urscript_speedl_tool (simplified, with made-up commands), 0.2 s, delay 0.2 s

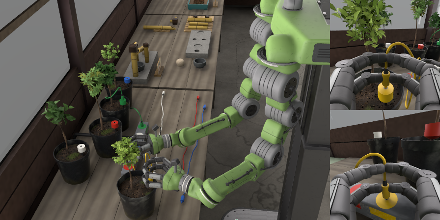R -198 1064 1292, -96 -2 -26, -26 6 96, 0, tips 18 -6 131, 18 6 132, -18 11 129, -18 -11 129. L -108 945 1041, -86 -2 51, 51 2 86, 0, tips 18 8 133, 18 -4 132, -18 -9 129, -18 13 129. Base. Camera 1969, -2 56 83, 100 4 0

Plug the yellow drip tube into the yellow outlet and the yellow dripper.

right: speedl(in_tool([0.001, -0.001, -0.001, 0.00, 0.00, 0.00]), a=5)
right: rq_move(255)
right: set_thumb([0.000, 0.000, 0.000])
right: set_index([0.000, 0.000, 0.000])
right: set_middle([0.000, 0.000, 0.000])
right: set_ring([0.000, 0.000, 0.000])
left: speedl(in_tool([-0.028, 0.000, 0.002, 0.00, 0.00, 0.00]), a=5)
left: rq_move(255)
left: set_thumb([0.000, 0.000, 0.000])
left: set_index([0.000, 0.000, 0.000])
left: set_middle([0.000, 0.000, 0.000])
left: set_ring([0.000, 0.000, 0.000])
set_base([0.000, 0.000, 0.00])
